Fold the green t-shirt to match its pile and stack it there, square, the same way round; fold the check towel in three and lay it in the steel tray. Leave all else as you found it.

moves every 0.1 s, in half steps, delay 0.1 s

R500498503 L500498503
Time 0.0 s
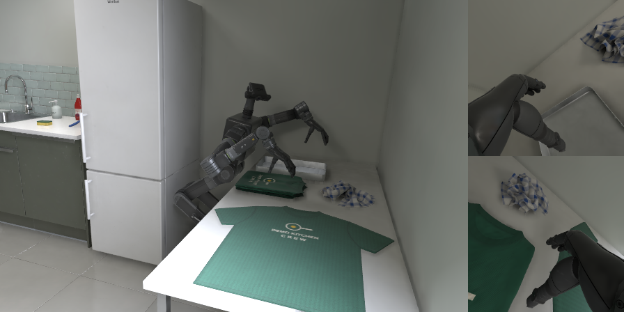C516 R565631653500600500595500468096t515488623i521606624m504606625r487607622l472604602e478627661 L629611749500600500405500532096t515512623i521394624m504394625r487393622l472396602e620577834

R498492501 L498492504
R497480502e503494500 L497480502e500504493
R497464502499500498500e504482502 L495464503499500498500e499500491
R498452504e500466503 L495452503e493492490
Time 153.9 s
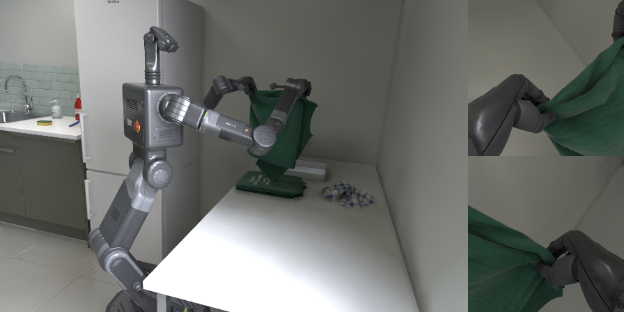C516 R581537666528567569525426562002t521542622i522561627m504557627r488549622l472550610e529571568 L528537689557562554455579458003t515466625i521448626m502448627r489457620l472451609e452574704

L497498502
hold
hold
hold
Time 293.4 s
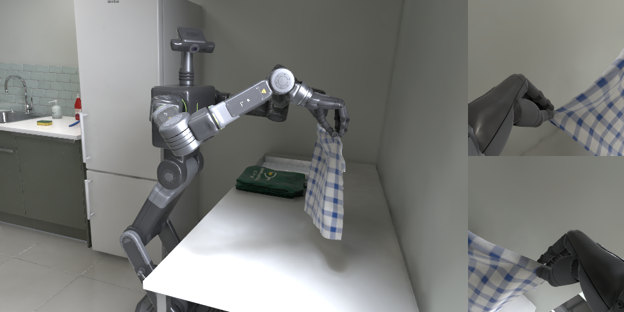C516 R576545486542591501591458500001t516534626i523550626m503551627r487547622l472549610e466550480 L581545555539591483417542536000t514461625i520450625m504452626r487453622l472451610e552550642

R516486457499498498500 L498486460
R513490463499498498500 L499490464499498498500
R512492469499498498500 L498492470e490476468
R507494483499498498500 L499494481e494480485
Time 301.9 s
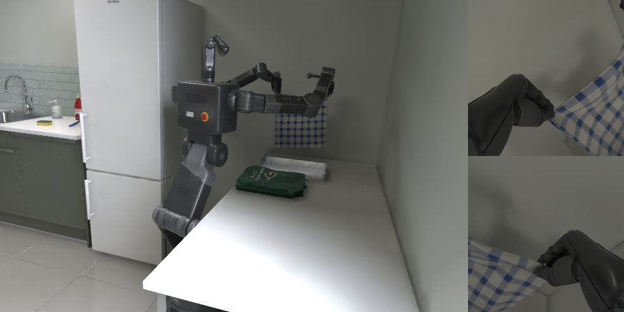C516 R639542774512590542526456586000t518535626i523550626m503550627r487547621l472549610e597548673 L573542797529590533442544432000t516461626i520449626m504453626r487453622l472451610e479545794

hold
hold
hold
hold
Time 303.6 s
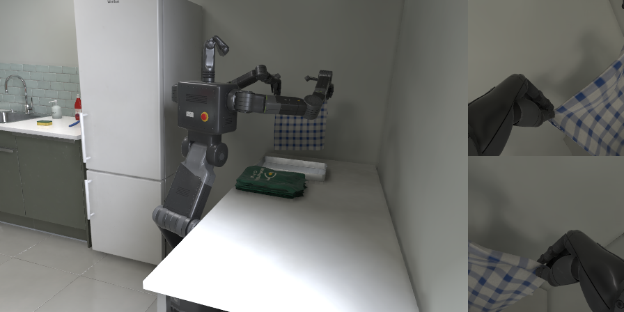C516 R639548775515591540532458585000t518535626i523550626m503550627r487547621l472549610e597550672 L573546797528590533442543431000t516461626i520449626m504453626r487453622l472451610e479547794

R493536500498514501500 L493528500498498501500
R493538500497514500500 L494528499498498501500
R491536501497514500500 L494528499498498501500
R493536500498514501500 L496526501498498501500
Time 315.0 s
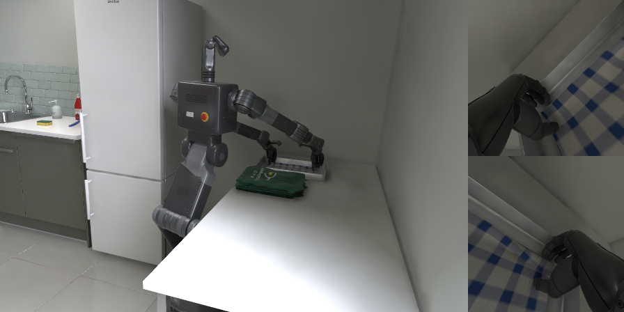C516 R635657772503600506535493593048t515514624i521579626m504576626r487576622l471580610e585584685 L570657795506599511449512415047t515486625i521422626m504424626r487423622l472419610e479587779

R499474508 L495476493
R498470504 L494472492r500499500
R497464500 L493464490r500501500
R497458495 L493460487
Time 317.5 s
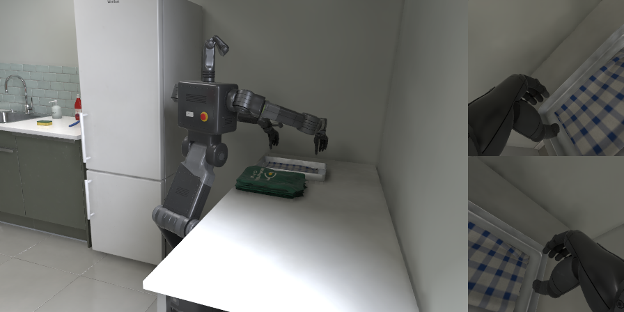C516 R635626754503600506538493592053t515513625i521580625m504581625r488581622l473582610e593569658 L570626779506599510446512417052t515487625i521419625m504420625r488419621l472417609e481577786

B488487451
B487485445
B486483438
B484482433
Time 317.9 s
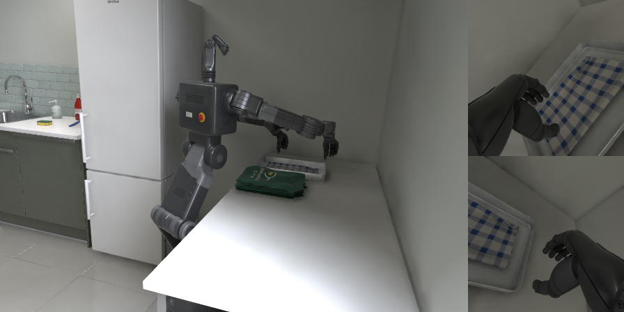C516 R643626724504600506551493586053t515513625i521580625m504581625r488581622l473582610e588569634 L582626757508599509435512425052t515487625i521419625m504420625r488419621l472417609e494577777

B482481427
B481480423
B480479420
B479477416
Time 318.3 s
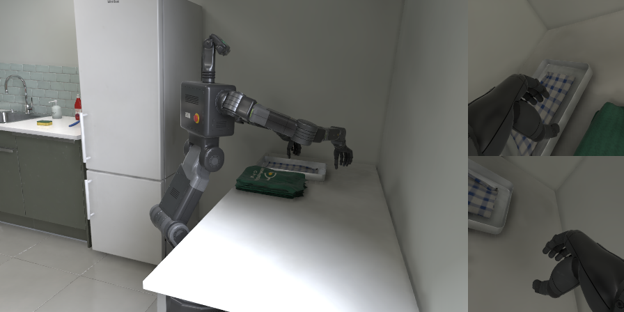C516 R646626677505600505567493574053t515513625i521580625m504581625r488581622l473582610e574569601 L593626722509599508421512440052t515487625i521419625m504420625r488419621l472417609e512577759

B479477414
B479478415
B478477413
B479477415
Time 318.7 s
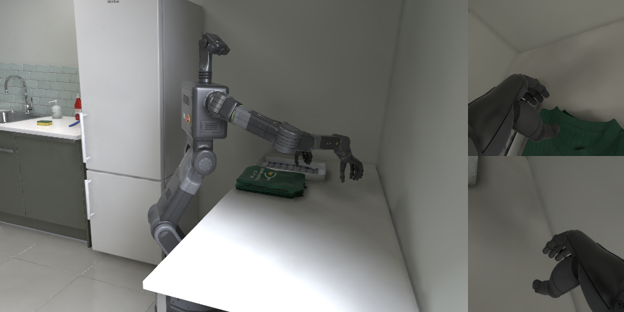C516 R638626621506600504583493555053t515513625i521580625m504581625r488581622l473582610e549569565 L598626678511599505409512461052t515487625i521419625m504420625r488419621l472417609e527577734

B479478415
B479479418
B480479421
B482480425
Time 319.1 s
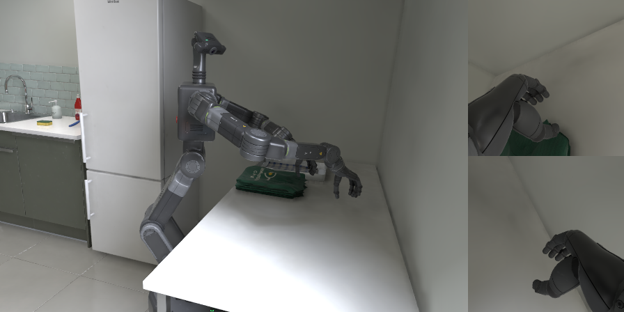C516 R616626570507600502594493533053t515513625i521580625m504581625r488581622l473582610e516569537 L591626634512599502402512484052t515487625i521419625m504420625r488419621l472417609e536577707

B483481429
B484483435
B486484441
B488486448
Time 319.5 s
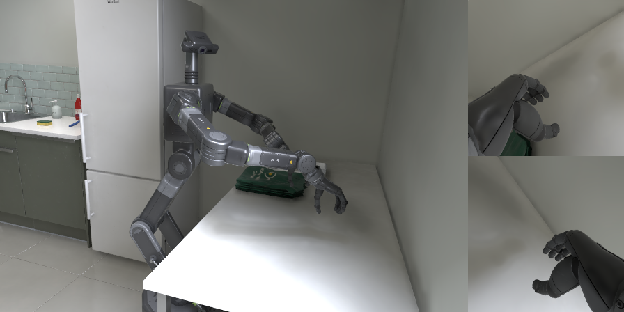C516 R588626531507600501599493513053t515513625i521580625m504581625r488581622l473582610e484569520 L577626600512599500401512505052t515487625i521419625m504420625r488419621l472417609e539577681

B489488455
B491490463
B493492471
B495494479
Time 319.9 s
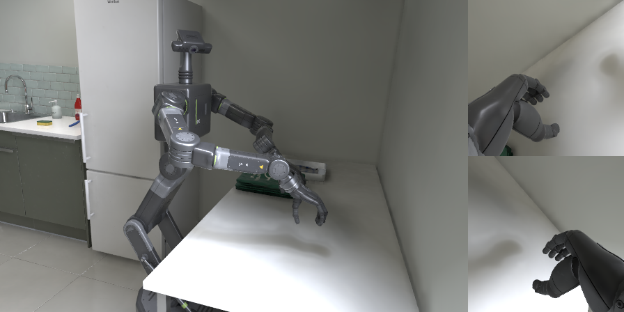C516 R566626510507600500600493499053t515513625i521580625m504581625r488581622l473582610e461569513 L564626579512599498402512518052t515487625i521419625m504420625r488419621l472417609e537577665

B497497488
hold
hold
hold
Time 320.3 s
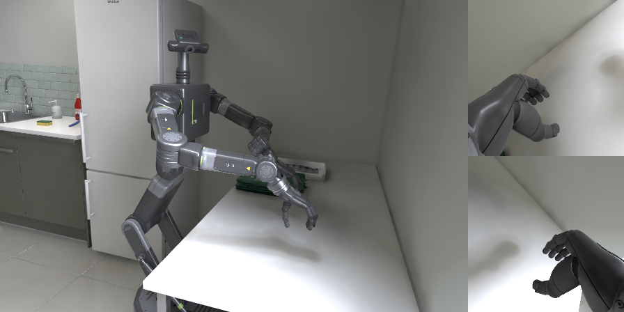C516 R558626504507600499600493495053t515513625i521580625m504581625r488581622l473582610e454569511 L559626573512599498403512523052t515487625i521419625m504420625r488419621l472417609e536577660

hold
hold
hold
hold
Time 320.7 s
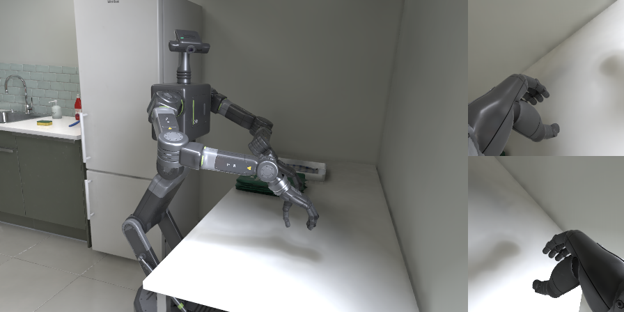C516 R558626504507600499600493495053t515513625i521580625m504581625r488581622l473582610e454569511 L559626574512599498403512522052t515487625i521419625m504420625r488419621l472417609e536577660

hold
L501498504
hold
hold
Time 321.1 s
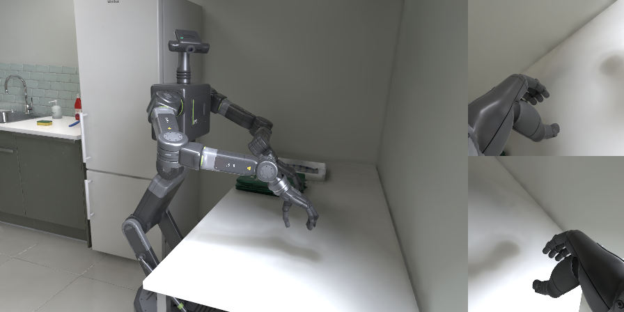C516 R558626504507600499600493495053t515513625i521580625m504581625r488581622l473582610e454569511 L559626574512599498403512522052t515487625i521419625m504420625r488419621l472417609e536577660

hold
hold
hold
hold
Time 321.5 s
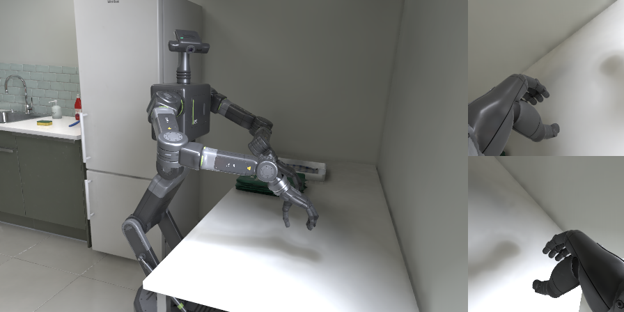C516 R558626504507600499600493495053t515513625i521580625m504581625r488581622l473582610e454569511 L559626574512599498403512522052t515487625i521419625m504420625r488419621l472417609e536577661

hold
hold
hold
hold
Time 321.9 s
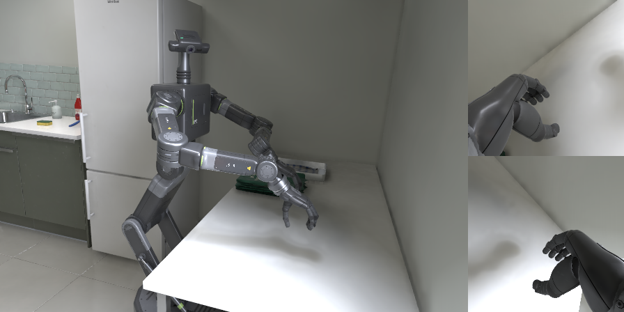C516 R558626504507600499600493495053t515513625i521580625m504581625r488581622l473582610e454569511 L559626574512599498403512522052t515487625i521419625m504420625r488419621l472417609e536577661

done
